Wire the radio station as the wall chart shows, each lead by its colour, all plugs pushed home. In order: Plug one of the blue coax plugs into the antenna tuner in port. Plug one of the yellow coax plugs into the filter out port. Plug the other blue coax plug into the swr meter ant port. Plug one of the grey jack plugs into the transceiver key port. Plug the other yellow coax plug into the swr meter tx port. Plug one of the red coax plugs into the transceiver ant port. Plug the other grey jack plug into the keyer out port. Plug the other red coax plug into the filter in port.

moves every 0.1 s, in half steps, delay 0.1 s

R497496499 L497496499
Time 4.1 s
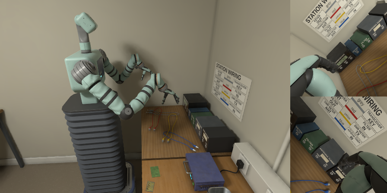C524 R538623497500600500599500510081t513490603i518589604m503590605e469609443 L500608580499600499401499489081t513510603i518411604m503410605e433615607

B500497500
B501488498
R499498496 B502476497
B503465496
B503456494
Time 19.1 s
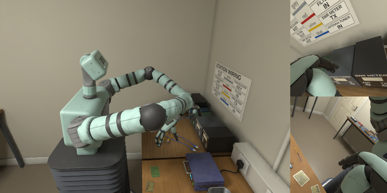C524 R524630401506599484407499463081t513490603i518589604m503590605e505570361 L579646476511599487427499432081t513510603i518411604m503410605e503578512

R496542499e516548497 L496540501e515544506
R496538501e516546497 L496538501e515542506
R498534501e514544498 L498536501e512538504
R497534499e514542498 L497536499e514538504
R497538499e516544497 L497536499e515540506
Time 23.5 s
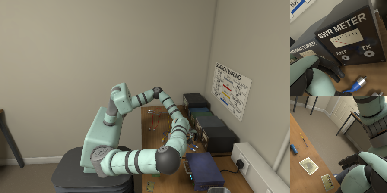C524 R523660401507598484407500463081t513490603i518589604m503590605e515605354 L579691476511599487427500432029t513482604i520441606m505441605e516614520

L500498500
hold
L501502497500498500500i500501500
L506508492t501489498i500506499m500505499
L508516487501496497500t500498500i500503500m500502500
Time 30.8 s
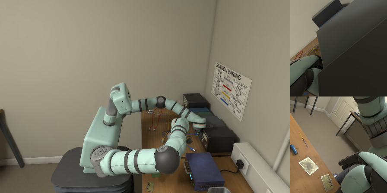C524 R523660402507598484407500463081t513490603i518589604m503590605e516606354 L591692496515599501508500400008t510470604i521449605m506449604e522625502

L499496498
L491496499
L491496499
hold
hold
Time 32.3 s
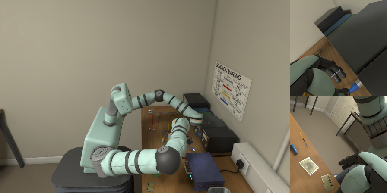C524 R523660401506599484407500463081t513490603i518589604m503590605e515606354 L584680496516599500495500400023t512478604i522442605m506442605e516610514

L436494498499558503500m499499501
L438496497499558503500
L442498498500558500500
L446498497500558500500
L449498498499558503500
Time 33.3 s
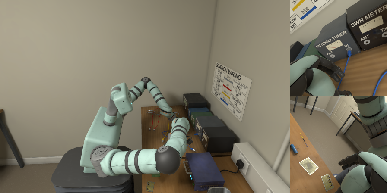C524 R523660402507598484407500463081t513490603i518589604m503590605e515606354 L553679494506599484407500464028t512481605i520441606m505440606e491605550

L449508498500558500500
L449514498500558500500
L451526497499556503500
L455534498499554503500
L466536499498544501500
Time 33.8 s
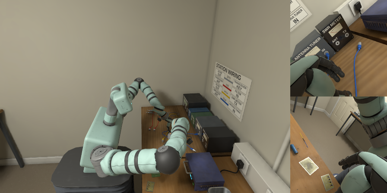C524 R523660402507598484407500463081t513490603i518589604m503590605e515606354 L541684493498599483401500513028t512481605i520441606m505440606e478610560

L479530499498530501500
L489516497
L495504497500504500500
hold
hold
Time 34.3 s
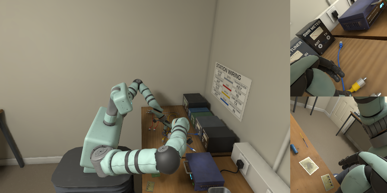C524 R523660402507598484407500463081t513490603i518589604m503590605e516606354 L537690493495598483405501531028t512481605i520441606m505440606e478612561

L498506492t500497500i500503500m500503500
L497516484501498502500t501492498i499504499m500504499
L496526480t500498500i500502500m500503500
L496530480m500501500
L496528487
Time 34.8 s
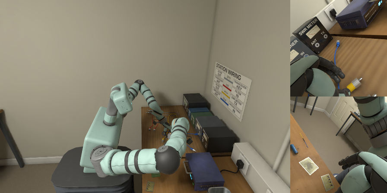C524 R523660402507598484407500463081t513490603i518589604m503590605e516606354 L537695490494598483405499531021t513477604i520443605m505443605e483615559

L496522495
L496514499
L497506499
L497504499
hold
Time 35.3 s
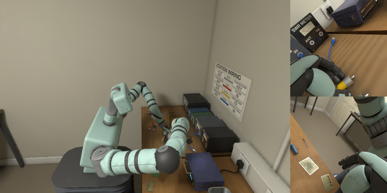C524 R523660402507598484407500463081t513490603i518589604m503590605e516606354 L536699489495598483405500531023t512478605i520443606m505444605e485617559

hold
Lt500496500i500504500m500501501
Lt500494500i500506500m500503501
Lt500493500i500506500
Lt500494500i500506500m500504501
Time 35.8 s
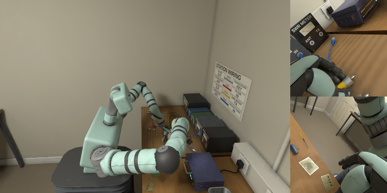C524 R523660402507598484407500463081t513490603i518589604m503590605e516606354 L537699489495598483405500531015t512474605i520448606m505445605e485617559

Lm500504501
L496502501t500499499i500501499
Lm500504500
Lm500505500
Li499501500
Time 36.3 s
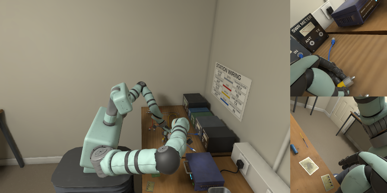C524 R523660401507598484407500463081t513490603i518589604m503590605e516606354 L537699489495598483405500531012t512474605i521449605m505449605e485617559

Lt501497499i499501500m500499500
Lt501491498i499504499m500501500
Lt501486496i499506498m500503499
Lt501486495i499507497m499505498
L498494501t501487496e504488494
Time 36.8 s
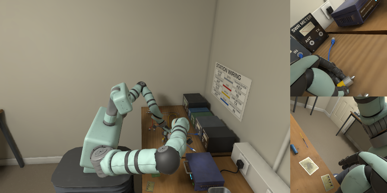C524 R523660402507598484407500463081t513490603i518589604m503590605e516606354 L536699489495598483405500531010t512471604i520449605m506449604e485617559

L498484501501498502500i499507498m499506498e501484496
L497462499500496500500t501490497i499506498m500505499e491482499
L498444501500490500500t501492498i499505499m500504499
L502430508500474500500
L513424519500458500500
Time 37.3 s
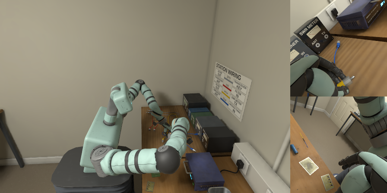C524 R523660402507598484407500463081t513490603i518589604m503590605e515605354 L537689490496598483402500521010t512472604i520449605m505449605e481611559

L521436533502450499500t501490497
L529456543503446501500t501489497i499506498m500505498
L533474548500446500500t502488496i499507498
L534486552502446499500t502487496m500506498e513490489
L534494552502446499500e522492484
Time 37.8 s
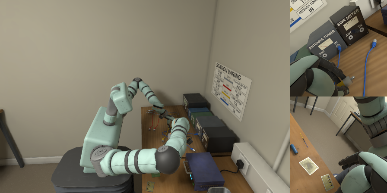C524 R523660402507598484407500463081t513490603i518589604m503590605e515605354 L545678502504598483404499472010t512471604i520449606m505449605e478608559

L533496548502446499500e526492483
L533498548502448499500e529492480
L533498548502448499500
L532498546502446499500
L532498546502446499500
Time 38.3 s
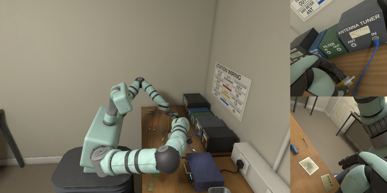C524 R523660402507598484407500463081t513490603i518589604m503590605e515605354 L554678516511599487430499429010t512471604i520449606m506449605e485606555

L533498548504446499500
L535502550504446499500
L539508548502448499500
L544516544502448499500
L548530537502448499500
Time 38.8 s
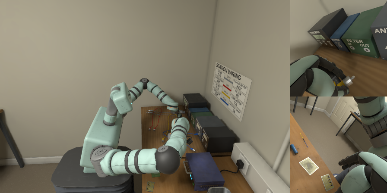C524 R523660402507598484407500463081t513490603i518589604m503590605e515605354 L565681529516599495474499404010t512471604i520449606m506449605e495608548

L549540526502452499500
L540542512502462499500
L527536504501474497500
L513520500501486497500
hold
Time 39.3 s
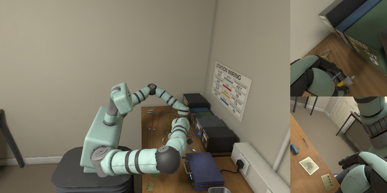C524 R523660402507598484407500463081t513490603i518589604m503590605e515605354 L575691533516599501505500400010t512471604i520449606m506449605e507616538

Lt500490497i499506498m499505498
Lt500492497i499505498m499504498
L499496498
L508498499m500504498
L519498500
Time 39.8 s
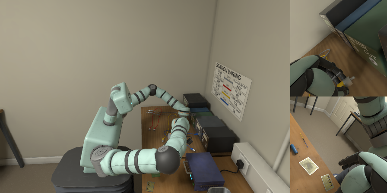C524 R523660402507598484407500463081t513490603i518589604m503590605e515605354 L577691533517599501505500400010t512472604i520450605m505450605e507616537

L532498502501498497500
L540498501501496496500
L536498501t501489497m500504498
L527496499t501487496i499506498m500505498
L516496499
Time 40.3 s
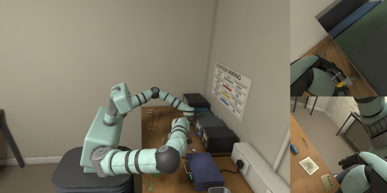C524 R523660402507598484407500463081t513490603i518589604m503590605e515605354 L585691534518598501507500400010t512472604i520450605m505450605e512620531

L508496499
L504496501t501492498i499504499m500504499
L504496501
hold
L499496498t502490497i499506498m499504498
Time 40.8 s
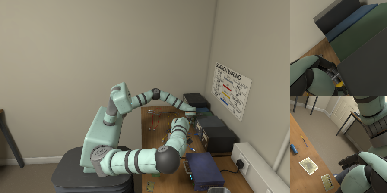C524 R523660402507598484407500463081t513490603i518589604m503590605e515605354 L587691534518598501507500400010t511472604i520449605m506449605e513621530

Lt503489497m499505497
Lt503488496i499507497m499506497
L499496498t503484495i499509497m500507497
L504496499t504475489i498513495m500511494
L508496498t505471486i497515494m499513493
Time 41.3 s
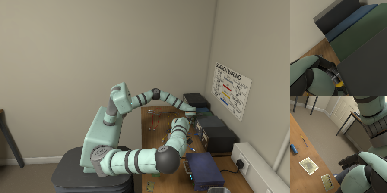C524 R523660402507598484407500463081t513490603i518589604m503590605e515605354 L588691534518598501507500400009t511471604i520450605m505450604e513621530

L510498497t506471486i497516493m499514493
L510498497
L508498498
L508498498
hold
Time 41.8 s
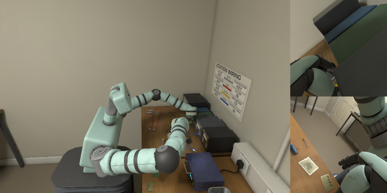C524 R523660402507598484407500463081t513490603i518589604m503590605e516605354 L589691534518598501508500400008t508470604i519450605m506450604e514623528

hold
Lt514473486
Lt516473486
hold
hold
Lt514473486
